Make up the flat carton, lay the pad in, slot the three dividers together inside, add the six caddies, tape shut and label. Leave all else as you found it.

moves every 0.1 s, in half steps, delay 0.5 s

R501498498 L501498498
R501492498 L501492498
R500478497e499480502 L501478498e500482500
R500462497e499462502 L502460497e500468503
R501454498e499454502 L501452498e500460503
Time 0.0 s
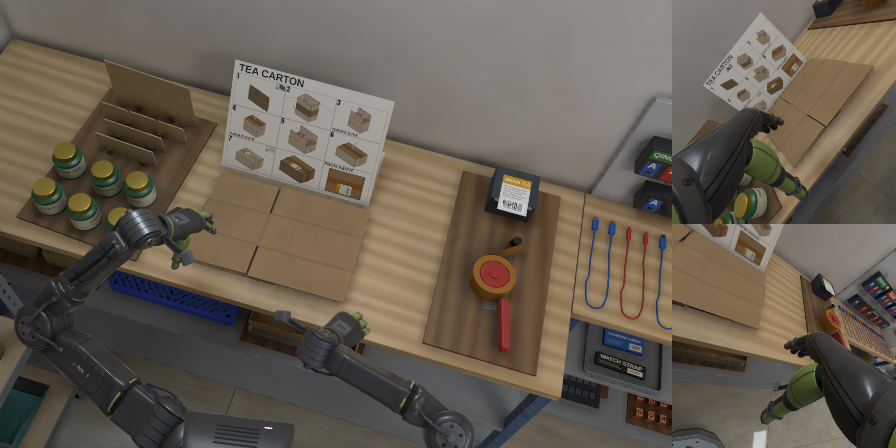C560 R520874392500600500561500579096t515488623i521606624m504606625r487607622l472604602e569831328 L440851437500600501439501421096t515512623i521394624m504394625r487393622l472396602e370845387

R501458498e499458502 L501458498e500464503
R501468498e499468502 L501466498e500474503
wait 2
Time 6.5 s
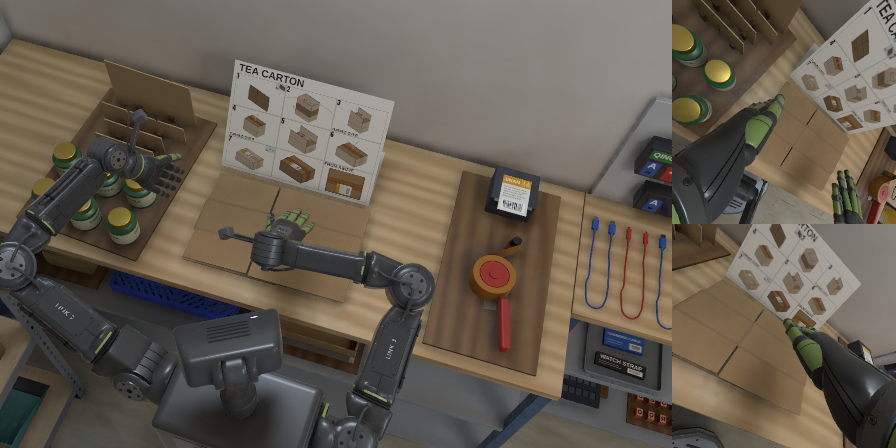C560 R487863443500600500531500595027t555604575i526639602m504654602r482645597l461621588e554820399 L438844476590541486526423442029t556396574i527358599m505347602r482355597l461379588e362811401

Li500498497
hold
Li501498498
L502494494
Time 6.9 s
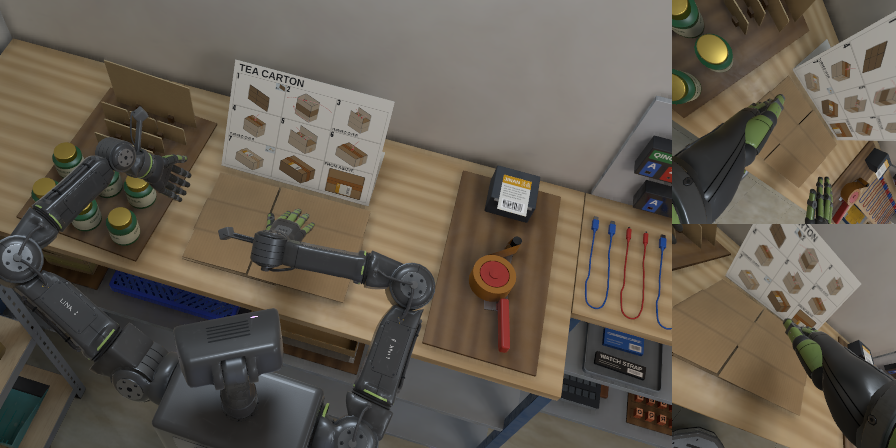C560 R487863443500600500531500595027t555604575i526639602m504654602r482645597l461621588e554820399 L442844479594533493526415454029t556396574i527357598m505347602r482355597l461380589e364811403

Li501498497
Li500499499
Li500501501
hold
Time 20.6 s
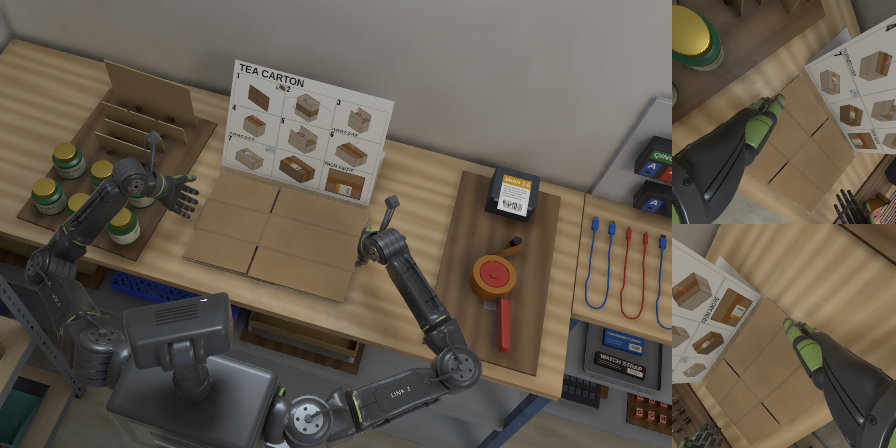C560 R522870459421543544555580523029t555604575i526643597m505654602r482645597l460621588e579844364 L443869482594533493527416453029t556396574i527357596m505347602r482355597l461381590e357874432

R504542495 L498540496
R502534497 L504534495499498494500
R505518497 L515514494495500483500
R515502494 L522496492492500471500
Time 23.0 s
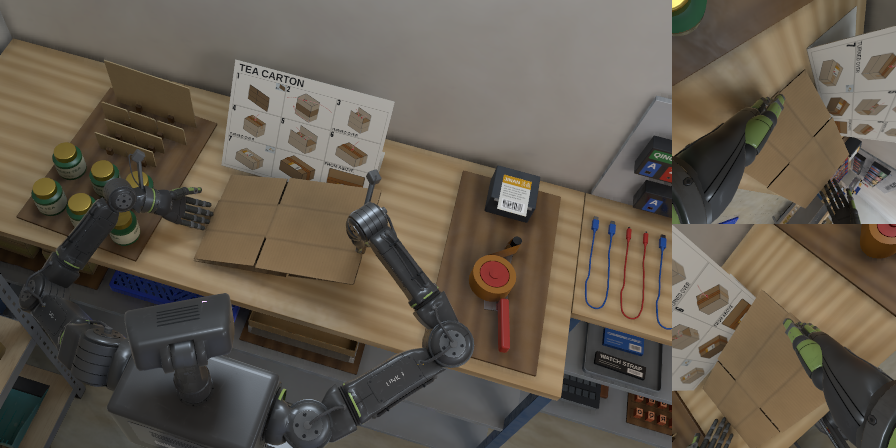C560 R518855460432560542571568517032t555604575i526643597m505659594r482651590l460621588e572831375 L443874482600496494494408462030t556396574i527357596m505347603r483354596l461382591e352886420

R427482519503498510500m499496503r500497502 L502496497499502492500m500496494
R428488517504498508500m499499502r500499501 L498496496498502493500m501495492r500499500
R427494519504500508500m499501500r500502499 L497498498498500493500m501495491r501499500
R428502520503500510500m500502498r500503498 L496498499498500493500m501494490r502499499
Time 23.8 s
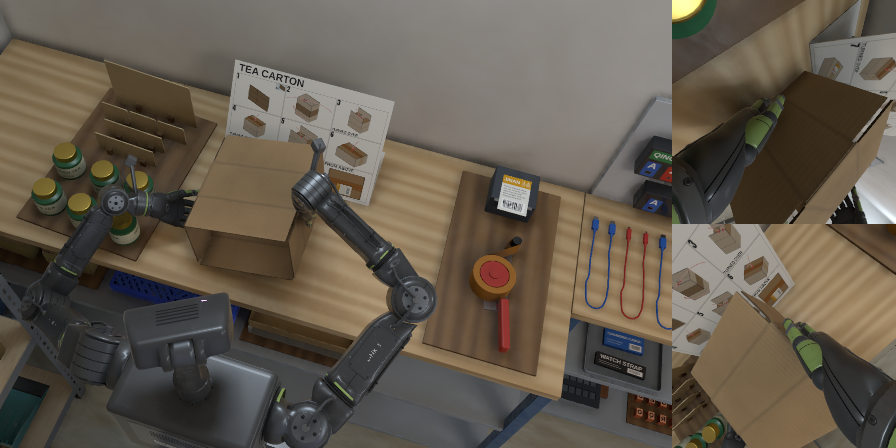C560 R488843469430559541569570518023t555604575i526643597m504641613r483632609l460621588e553821394 L441875482598481493480408467029t556396574i527357596m503349605r479358600l461379588e352891416

R475516503505498514500m499501499r499502498e498518509 L504498495500500503500r502499497l499498497
R519496492504500511500m500502498r499501498 L511498496503500510500r501499497l500499499
R560476481504500511500r499502498 L519496492507500521500t503501500m499495495r501498496l500498497
R584466474505500509500r500501499 L526496490509500527500t500499500r500498496
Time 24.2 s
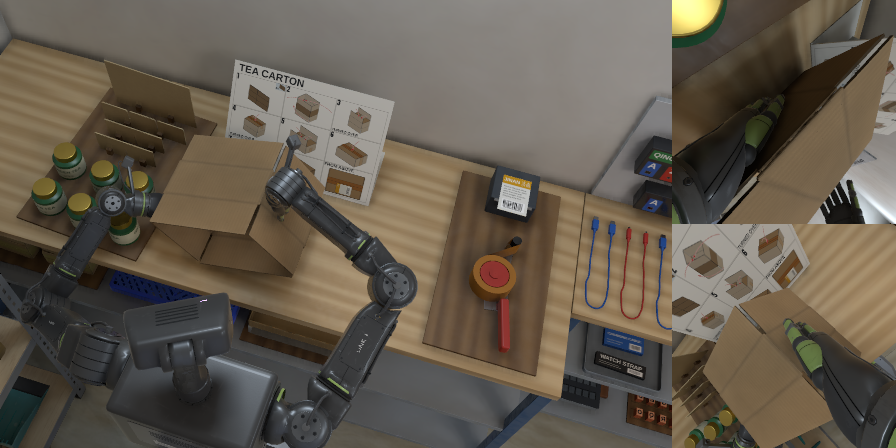C560 R473844474427554542565573520026t555604575i526643597m504647608r483638604l460621588e544822401 L439875482597476494476408468029t556396574i527357596m504348601r481357600l461379588e352892415

R590468469505500507500l500499500 L530496488512500533500m499495496r500498496
R582482470510498503500 L530494488520500533500t499499500r499501500
R569500473520494503500r500499500 L527490485528498532500
R552520472529492502500l499504495 L522486482537498527500t501501500m499497497r499497496
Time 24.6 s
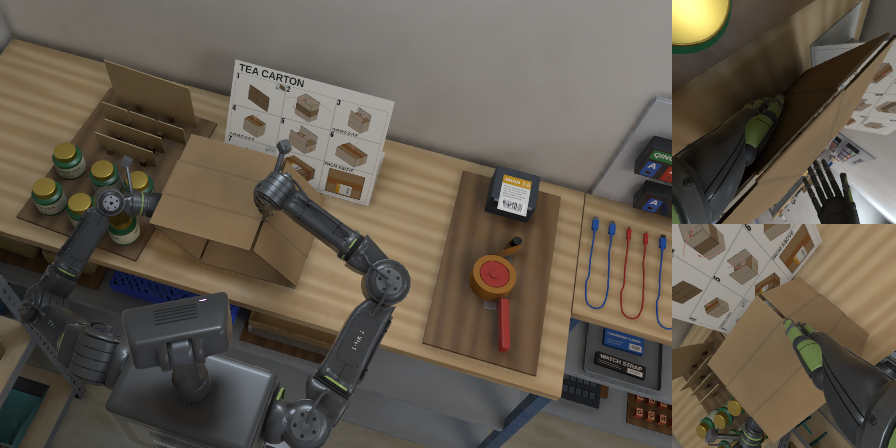C560 R465848475423546543559578522029t555604575i526643597m504653603r482645598l460621588e544825402 L439875482597477493476408468029t555396574i527357596m505348599r483357600l460379588e352892415

R535536472537492501500e559546437 L516482477545498517500t499500500m500503505
R521550470542492498500 L509480476547500509500m500504506
R511558470545492495500 L503480474549502503500
R507564472545492495500 L501484476547504499500m500502503
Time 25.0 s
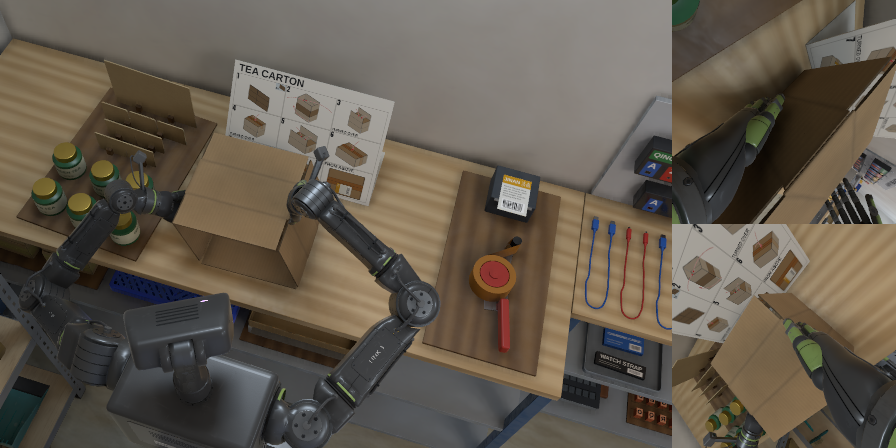C560 R483842470420540545555579526029t555604575i526643597m504653602r482646597l461619590e558828392 L445875480600500492497409459030t556396574i527357596m504345598r483358601l461379588e352886421

R504566475546494493500m501500500 L497492478548504494500r500501501
R501570476547494491500e512600459 L495500481549504490500r500497496
R499570479547494491500e502614458 L495508481547504486500
R498560483542496492500 L498510483538504487500
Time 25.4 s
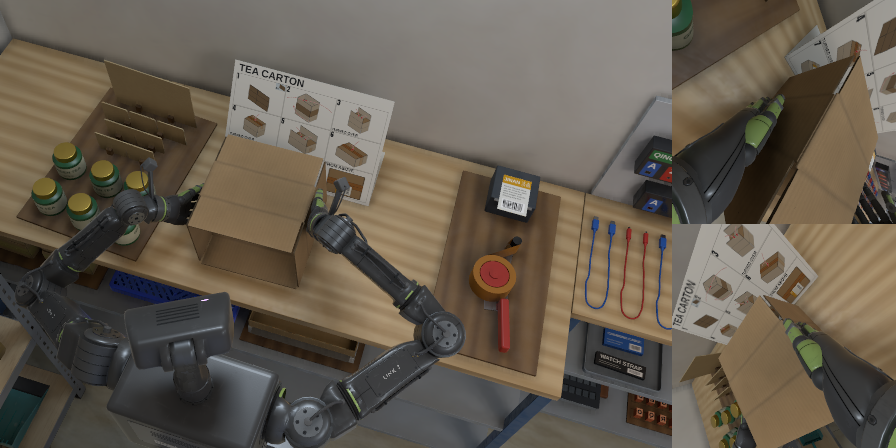C560 R492849465418528549553569549029t555604575i526643597m504653602r482644597l460621588e571838379 L448872476599516497510427433030t555396574i527357596m504345599r483358601l461379588e350883421

R491534493524498496500m499499501 L507506488522502492500
R487512500508500499500 L512500491
R490502503r500499502l500502497 L509498495i500501501
Rm499497503r500499502 Lm501501502
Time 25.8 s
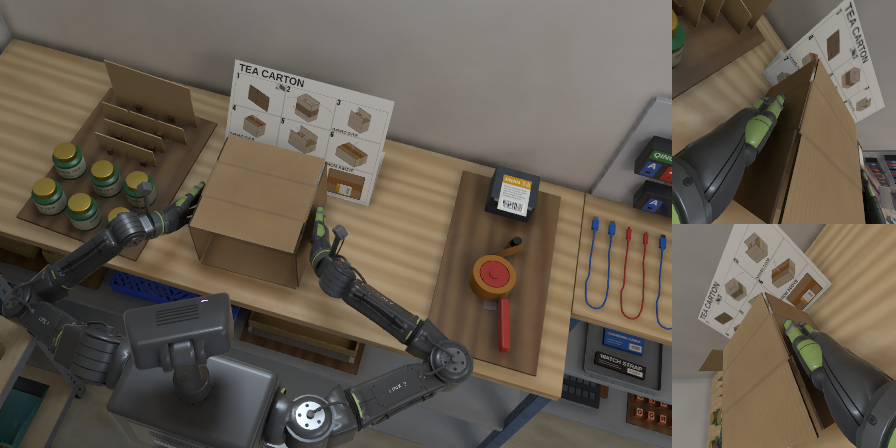C560 R493863460416515552553545572030t555604575i526643597m505654601r482645597l460621588e577855368 L448871472599514499506455411029t555396574i527357596m504347602r483359603l461379588e344886412

Rr500499502l500502497 Li499501502m501502502r500499498
Rm498496504l499502496 Lr499499497
R494496501i500499501r500498502l499502496 L505496497m501501501r499499497
R494484501l499502496e498490503 L505484497m501503503r499499497e499482504
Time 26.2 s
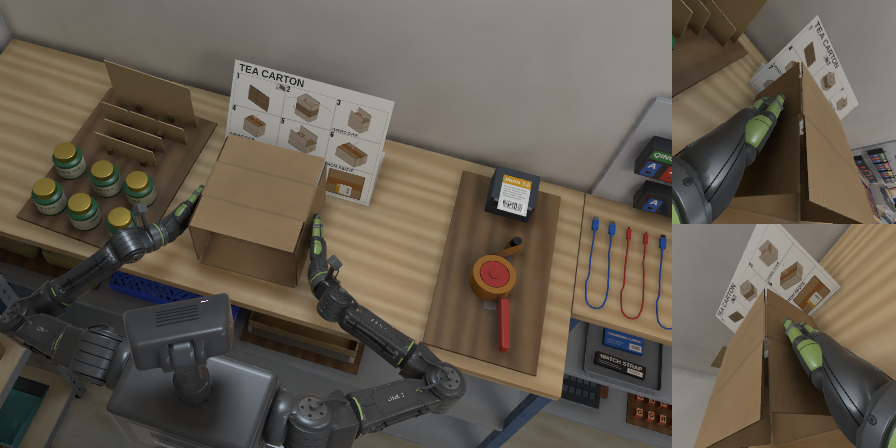C560 R492872457415508553553528580030t555604575i527644597m505655600r482645596l460621588e576870364 L449872469600509500502473404030t555396574i527357596m504346601r483356599l461379588e343891406

R494468501r500498503l500500499e499474502 L505468497r500499496e499464504
R496452499m499496505l500499500e499458502 L505452497e499454504
R496442499e499450504 L505446497m502503504r501501499e501452506
R496442499i501498502l499503496e501450506 L505446497i501501501r500498496e501452506
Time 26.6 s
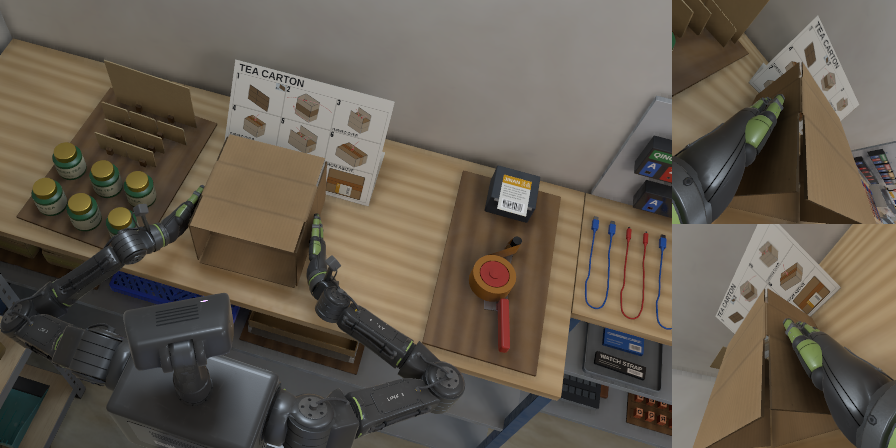C560 R491872458416508554554527580031t555604575i527644596m505655599r483646596l461621588e575870364 L449872469600509501503473404030t555396574i527356596m504345600r483356599l461379588e344891406

R494448501m499495506e499454504 L504450495r500500499l499499498e501454506
R496456502e500458503 L505456494i501501502m501505506e500458503
R497458500i501498502r501499500e499460502 L505458494m501506507r500502504l499498498e502460501
R496468499i501498503r501499501e498464499 L507468495r500499501l499498497e500462497
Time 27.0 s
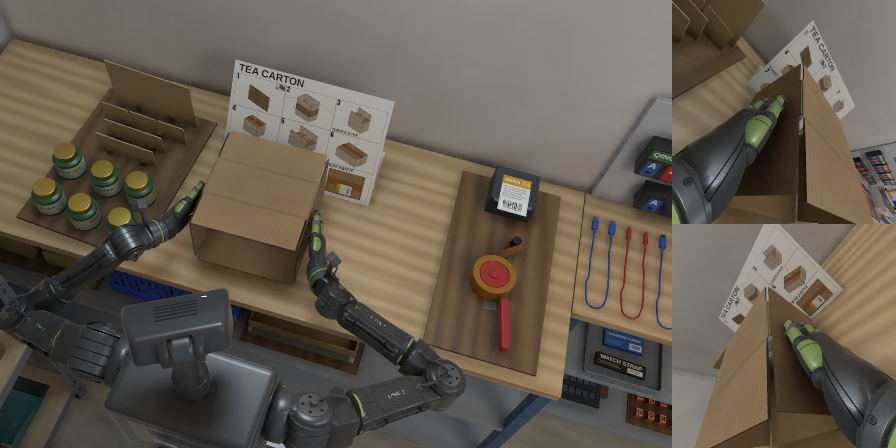C560 R491866458416508554554528580030t555604575i526644596m504655600r482645597l461620589e575865364 L449866469600509501503473404030t555396574i526356596m504345599r482354595l461379588e344885406

R496482499m500495505r501500500e497480500 Lm501506507r500499501
Li500501501m501507507r500502503l500500498
Ri501498502m500496505r500501498 Lm501507508l499499497
Ri501499501r500501498 Lm501507508r500502502l499498496
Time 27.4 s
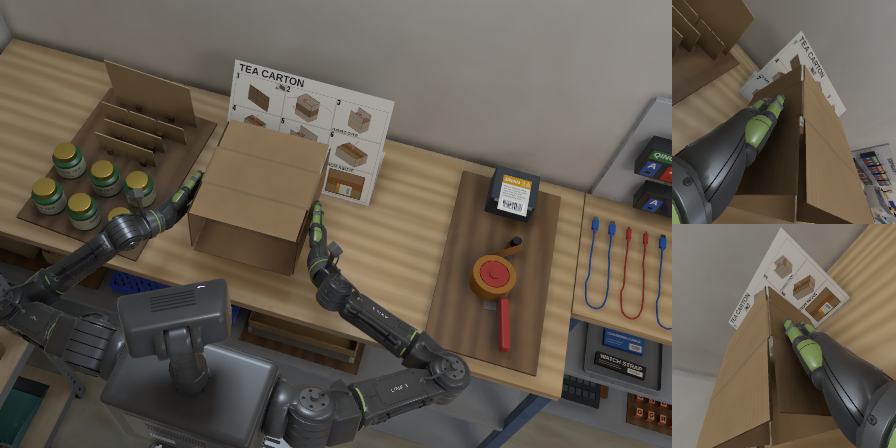C560 R491856458416508554554528580030t555604575i526644596m504654601r482645598l460620589e575855364 L449856469600509501503473404031t555396574i527356596m504344599r482354593l461379587e344875407

Rr500501498 Lr500501502l499498495
R493494499i501498502r500501497 Li500499498m501507507r500501502l500500499
Ri501497503m500495505r500502496 Ll500499499
Rr500503494
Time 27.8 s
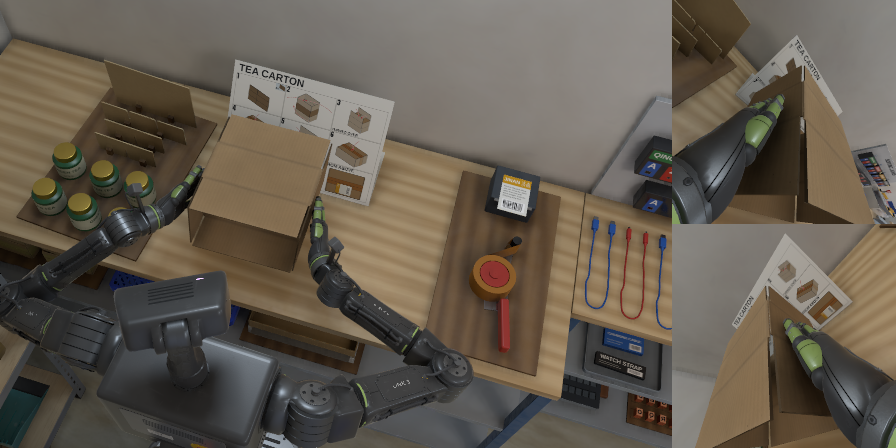C560 R492852458416508554554528579029t555604575i527644597m504653602r483644600l460620588e575851364 L449852470600509501504473404030t555396574i527357597m504345600r482353595l460378587e344871406

R493480499r500504493 L508482493i500498497m501507507
R494456498r500504492e501488508 L508460493i500498496
R507446498489496504500m499495505r500502496e506474505 L521448493486506502500i500498496
R528450494473496509500r499501498e516452492 L543448491469508507500i500498495m501507507l500501500
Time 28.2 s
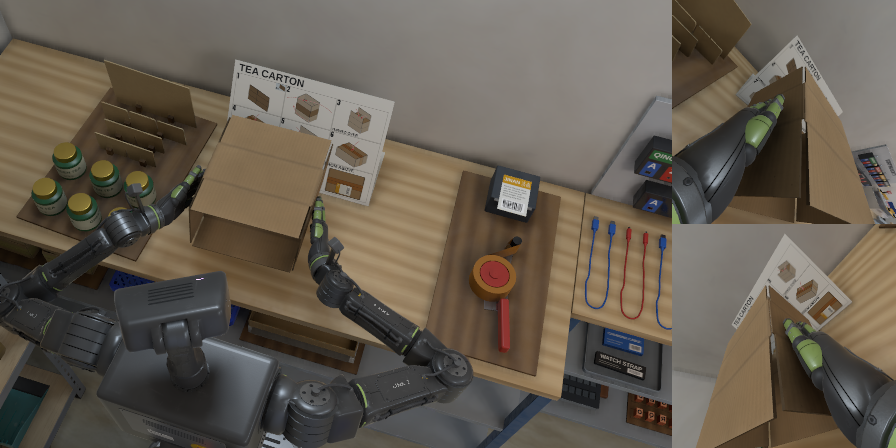C560 R492852458416508554554528579030t555604575i527644596m504654602r483643600l460621588e575851364 L449852470600509501504473404029t555396574i527358599m504346601r482354596l460378585e344871406

R542458492462498513500r500498503e518438486 L557456489460508509500i500497495
R547466491458498515500i501497504l500502497e516438482 L563466488459508511500i501496493m501507508
R547472491458498515500e515442481 L563474491457508512500i500499499r501501501
R547476491458498515500 L563478491455508513500i500501502
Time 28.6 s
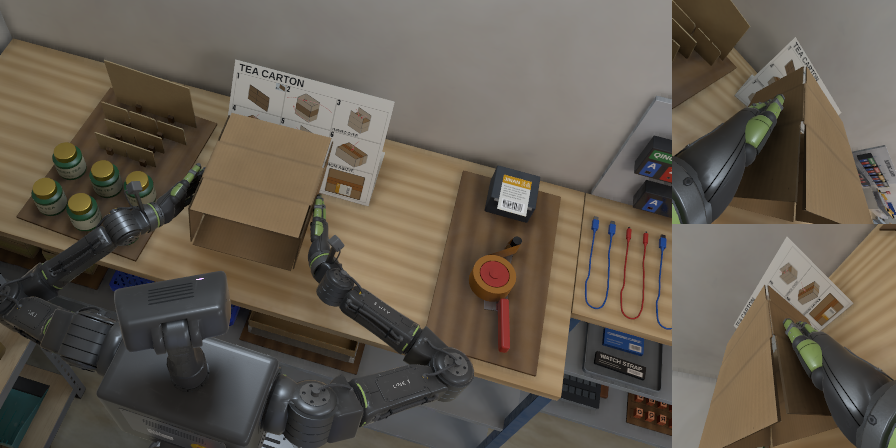C560 R492848458416508554554528579030t555604575i527644596m505654602r483646596l460621588e575850364 L449849470600509502504473404028t555396574i526358599m504347602r482354597l460377585e344870408

R548480494458498515500 L563482491455508513500
R549480495458498518500i501498502m499495506 L563482494457508512500r500502502
R548484497458498518500 L564486497457508512500
R550486498458498518500 L564490497455508513500m501508509r500502502
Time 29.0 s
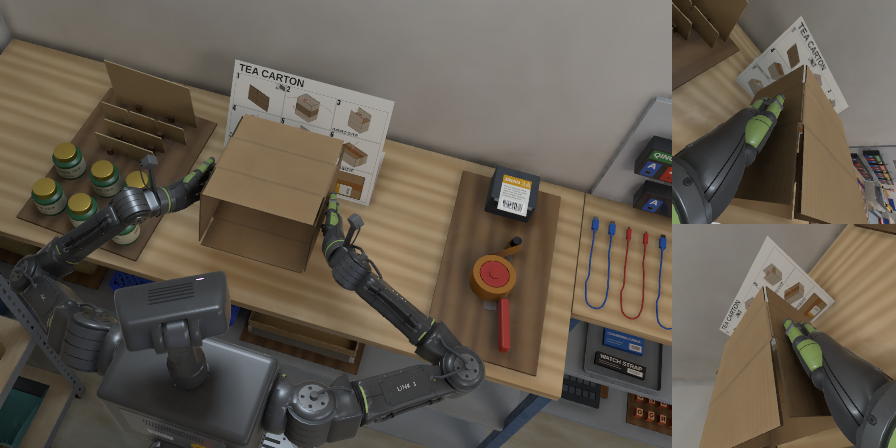C560 R501841456416515553552551568030t555604575i527644596m504654601r482645596l460621588e579839361 L458841469599515497505449414030t555396574i527355594m504346601r482354597l460378585e355865424

R548490500458498518500i500497503m499494506 L565494498455506513500
R548492500460500519500 L565496498457506512500m501508508
R548496500460500519500 L565498498457506512500m501506507
R547498501460498519500m499494506 L565500498456506514500
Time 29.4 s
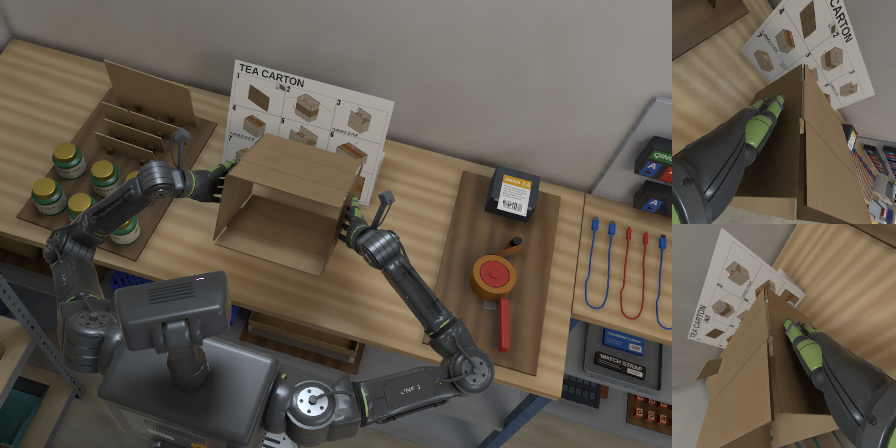C560 R511838455416522549548572550030t555604575i527643597m504654601r483645597l461621588e580831359 L469838469597522489509428432030t555396574i527356596m505346601r483355597l460378585e372858438

R547502501458500521500 L564506499456504514500m500508508
R550504501460500522500i500498502m500494506 L564510499456504514500m500512511
R550508501461500520500m500494507e479484540 L565512498457504512500e578450500
R548512500461500520500e477482548 L565514498457504512500m500507507e576438496
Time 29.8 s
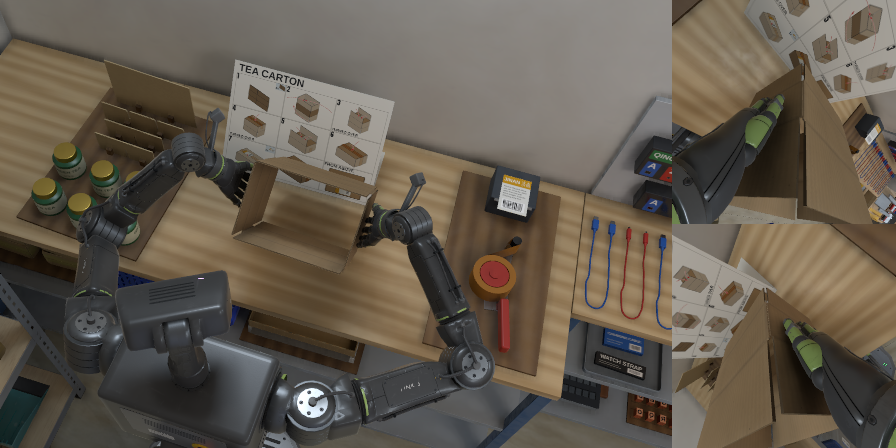C560 R525838455414528543538590519029t555604575i527643597m504654601r483645597l461621588e580828362 L483838470594527478517410461030t555396574i527356596m505346602r483355598l460378585e390850446

R541512499464502520500 L557514499461502510500m500507506e576438491
R533512500471502518500 L548516497467500510500r500499499e576448484
R527512501475502516500 L542516498471500508500
R517516501482500514500i500498503 L532518495479500504500m500509508
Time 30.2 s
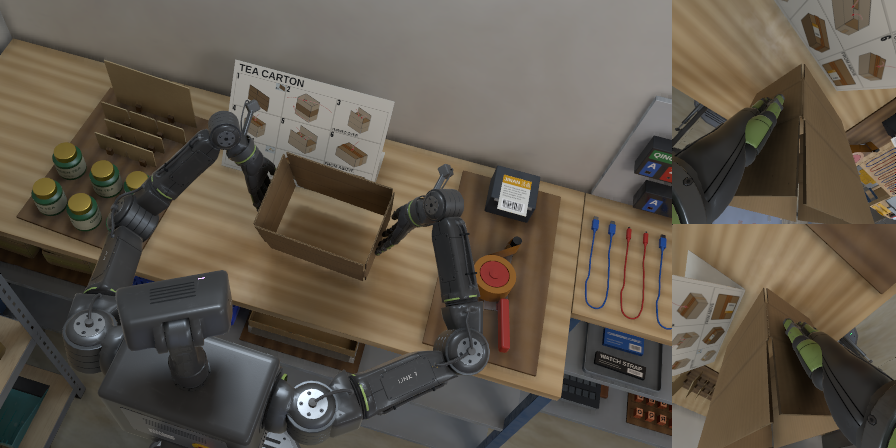C560 R538840455411529535527596488029t555604575i527643597m504653602r483645597l461621588e577827369 L496840471589530466528405490029t555396574i527356596m505347602r483356598l460378585e408842448

R506520499493500509500e486504525 L519522492487500500500m500508508e542482482
R494522498498500506500i500499502e495512509 L508524493e517498495
R490516500m499493507e499510502 L502516494m500507508e503504500
R491502498505500504500i500498502e501510496 L497504495501498496500e484512508
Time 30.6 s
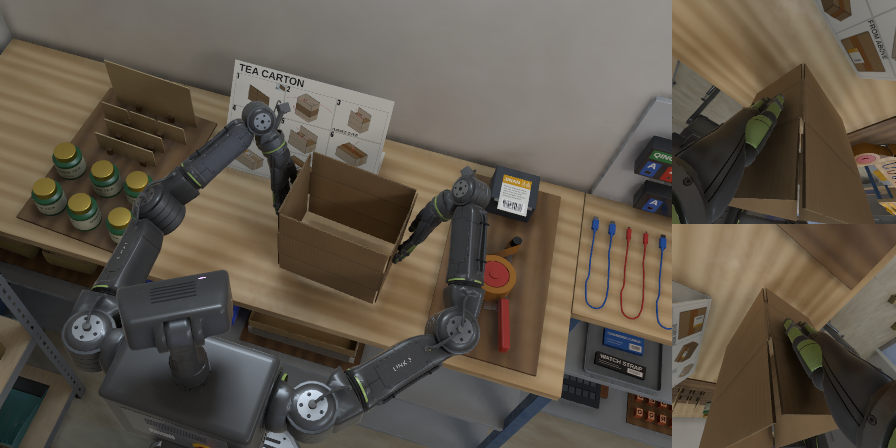C560 R550845455409528529516591462029t555604575i527643597m505654602r483645597l461621588e572824378 L508845471585528456538409515029t555396574i527356596m504347602r483356598l460378585e424829446

R499482492513502503500i500499501 L491484495507498491500m500508509e461512518
R508466486520502500500i500497503m500495505 L482468496513498487500m500508509
R514450478527502498500i500499500 L470454497518498484500
R515438474532500495500i500501498m500497503 L464444494525498481500
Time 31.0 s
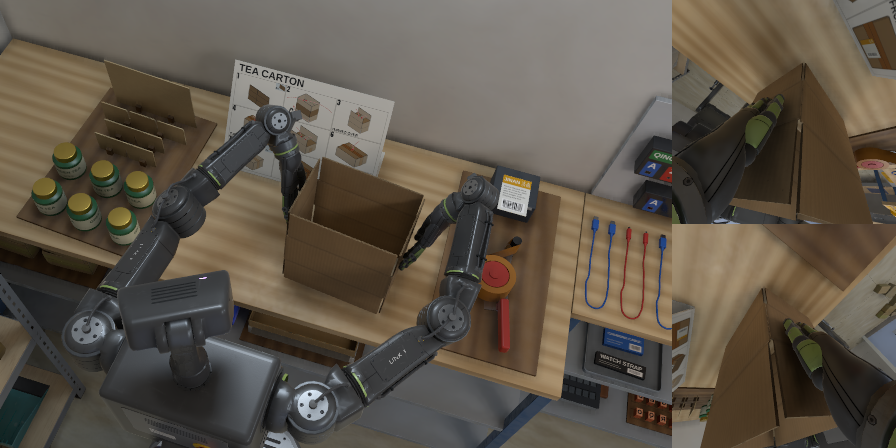C560 R554851455407527526512587453029t555604575i527643598m505654602r483645597l461621588e569825382 L512851472584527452542412524029t555396574i527356596m504347601r482355597l460378585e433825443

R513434467536500493500m500501499 L460438489529498479500m500498499
R508430463538500494500m501505495 L464432482530500478500m500494494
R501428460538500494500i500501499m501505495 L467430474530500478500m500494493
R495426461538500494500 L472428468531502476500m500495493
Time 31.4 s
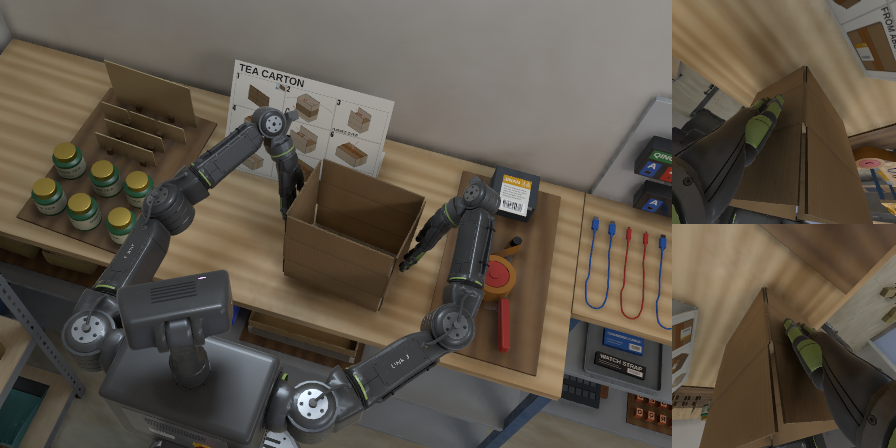C560 R555850454408526529513590459027t555604575i527642599m504651605r483645597l461621588e572826378 L511850472585526454538410519028t555396574i527356596m505350605r483355597l460378585e425828446

R494426459539500495500m500502498 L472426468530502475500m500496496e443490501
R493432464535500494500m500501499 L474434472527502478500
R493446469527500495500 L479446478521500483500m500497496
R495464481517498498500e504492472 L487464485514500488500m500498497
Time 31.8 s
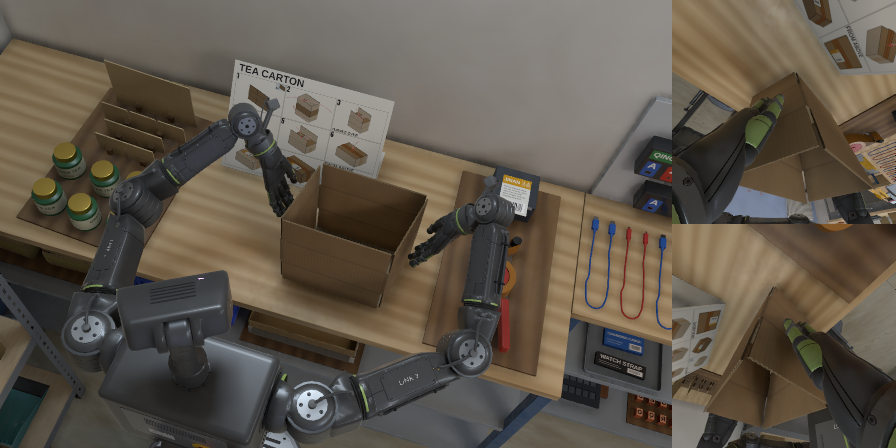C560 R558836448409522535517597483027t555604575i527643597m504650606r483645597l461621588e579825364 L503837470589523461524403499028t555396574i527356596m505350607r483355597l460378585e408829449

R498484493508498499500 L493484492m500500499
R498496499503500500500
hold
hold
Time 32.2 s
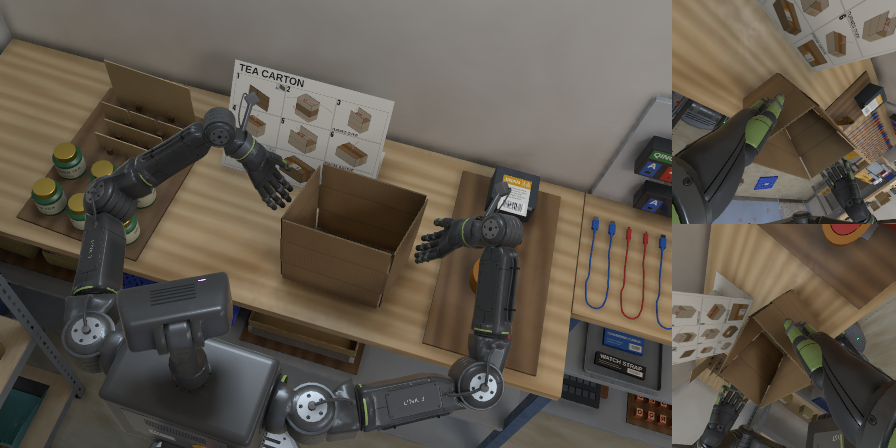C560 R558821439410516541522597510029t555604575i527643597m505654602r483645597l461621588e582825350 L498821464592516464508403477029t555396574i527356596m505347603r483355597l460378585e395827450

hold
L496498499
R494496498 L494498501
hold
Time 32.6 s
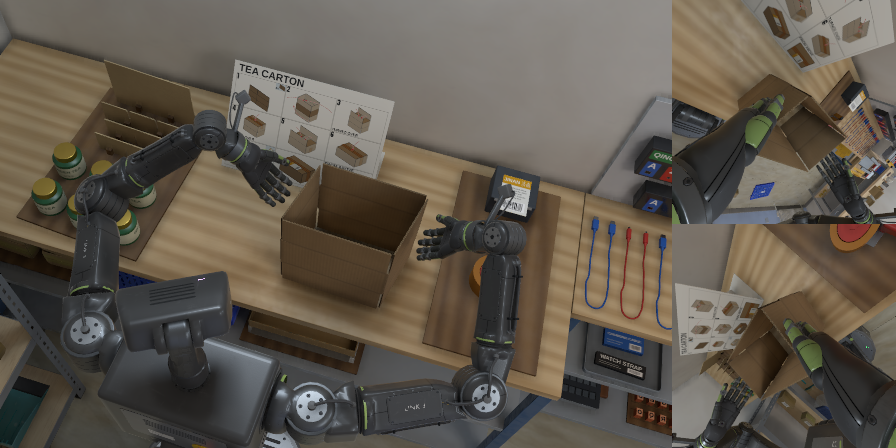C560 R558817437410514541523595519029t555604575i527643597m505654602r483645597l461621588e583824347 L497817462593514466503404471030t555396574i527356596m505347602r483355597l460378585e392826450

R496496499
L497498498
hold
R496496499500502500500 L497496498500502500500
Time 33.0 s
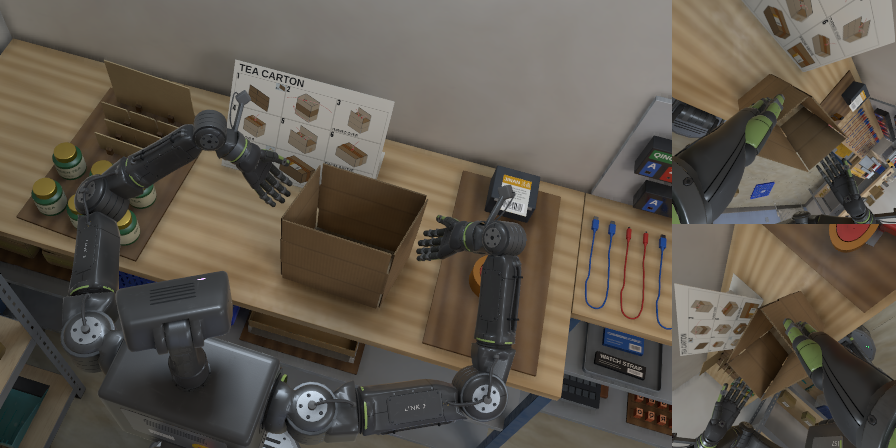C560 R558817437410514542523596519029t555604575i527643597m505654602r483645597l461621588e583824346 L497817462593514465503404471029t555396574i527356596m505347602r483355597l460378585e392826450

R495494506500512500500 L504494495501512498500
R489490517500520500500 L515490491501520498500
R469488529500518500500 L536490480499514502500
R448490540497510500500 L556492470
R437502542496498499500 L565504469499494504500
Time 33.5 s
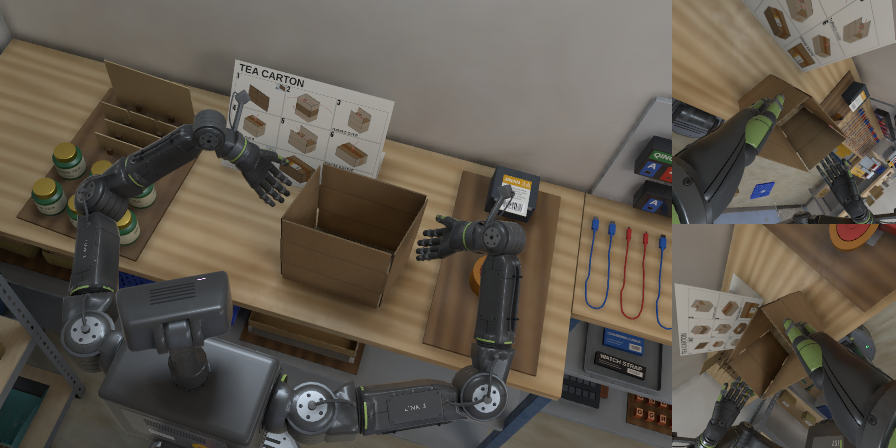C560 R557817437410514542523596518029t555604575i527643597m505654602r483645597l461621588e583824346 L496817462593514465503404471029t555396574i527356596m505347602r483355597l460378585e392826450

R434516535496488499500 L564520477498486503500m500501502
R438536527496482502500 L562538483496484502500m500501502
R446554524493480502500 L556554490496484502500m500502503
R460568522490484500500m496494507 L546568500495484506500m501503504
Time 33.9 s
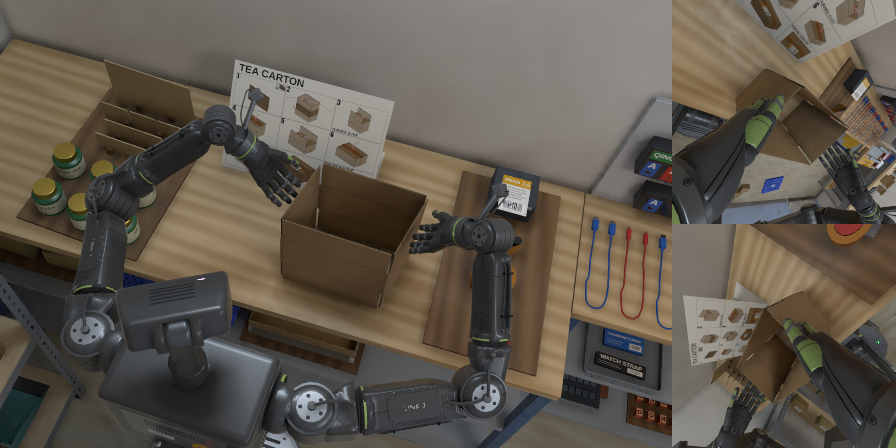C560 R553815442415513552525596515029t555604575i527643597m505654602r483645597l461621588e583823347 L502815459589514456501404471029t555396574i527356596m505347601r483355597l460378585e398825450

R473576522485490496500m496494507 L535576510493488512500
R486576525480496490500 L526576515493490522500m496502503
R495572526476500481500m498497503e485496539 L515570520494492531500
R501562518475504473500 L505562519499494537500m498499498
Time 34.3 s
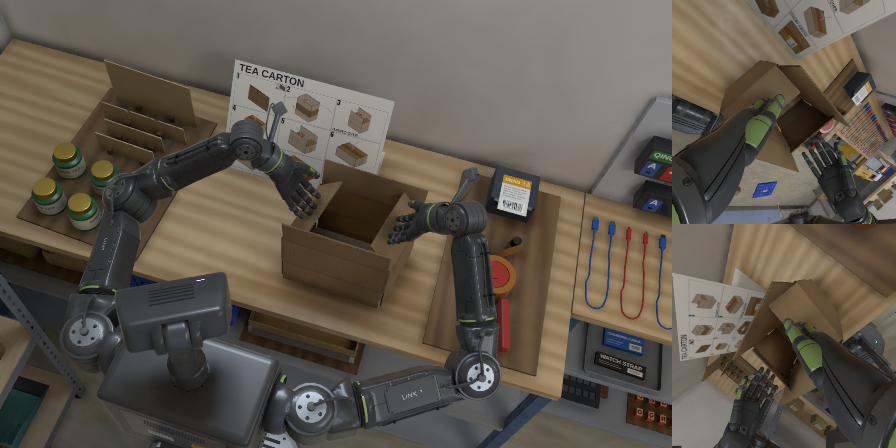C560 R542818448413517546526596514031t555604575i527643597m508657597r483645597l461621588e581823356 L514819455591517463506404472031t555396574i527356596m504344599r482355597l460378585e408823449

R506554512476504466500m501501499 L499556517502494540500m499498497
R508542506482504465500m501504497 L495544513506496538500m499499497
R509530502488502470500m502505496 L491530508509496530500m500496495
R505506497497502490500m502506493 L493508502505498509500m500496494
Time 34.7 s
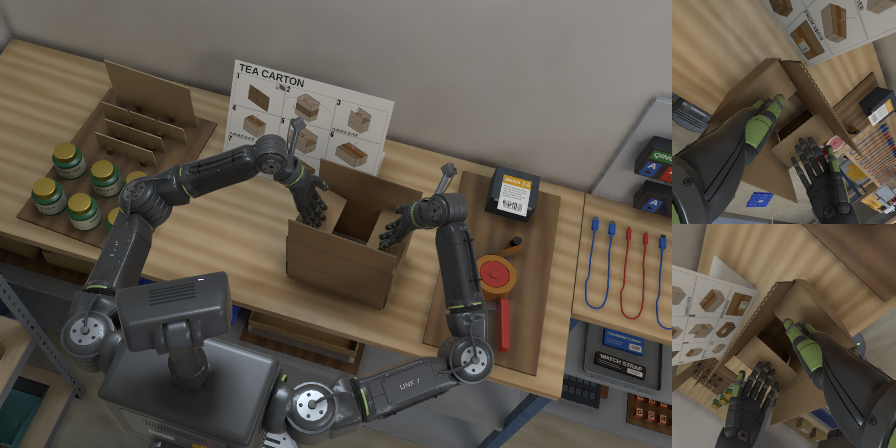C560 R537833453411527537531595505028t555604575i527643597m503650605r483645597l461621588e579826364 L522833457592527471521405476029t555396574i527356596m505348604r482355597l460378585e416825448

R498484493507500511500m502508491r500503497 L494486498499500489500m501495493r500498498
R490464490516496525500m502506493 L495466491493504469500m501495492e459516516
R488448486520494533500m501505493r499502497 L494450485494504459500i501498498m501494491r500498498e447522519
R490432480526494535500m500504494r499500500 L489434479497506455500i500499500m501494491r500499498e440520519
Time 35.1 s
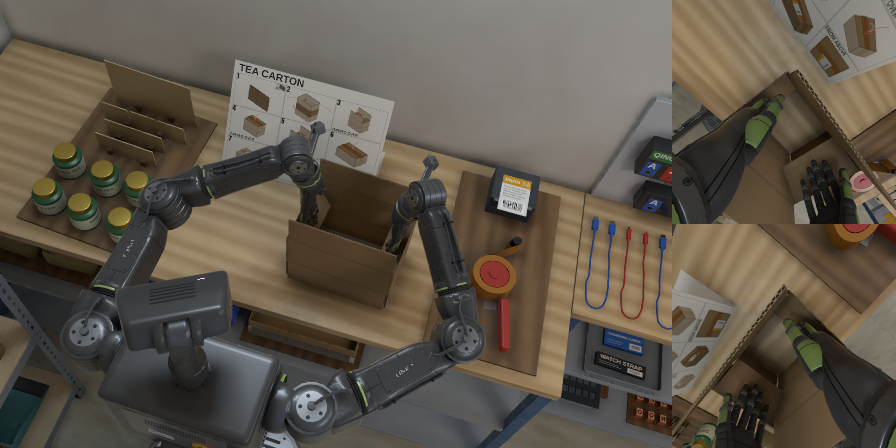C560 R538847456422555532553584487027t555604575i527643597m503648608r482642600l461621588e575823372 L523847461580555475549417476026t555396574i526358598m503352608r482357599l460378585e427821445

R495418473529494531500m499499500 L484420478502506456500m501494490r500500499e440516514
R499404469528496519500m499503496r500499501e514494460 L479406478509506466500i500501501m501494490r500501500
R502396468525496510500m499501499e508480473 L475396480513504477500r500500501
R505390471525496504500m500500499l500499500e504474478 L475390480515504481500m500500501
